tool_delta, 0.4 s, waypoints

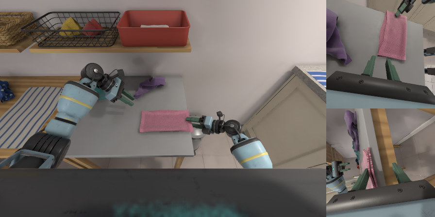R 152 597 371, -79 42 44, 47 88 1, 64. L -161 481 426, 62 78 -2, 0 -3 -100, 30. Base. Head 0 52. Camera 581, 0 79 62, 100 0 0

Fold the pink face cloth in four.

R505507490500500500499 L500500500 B500500500
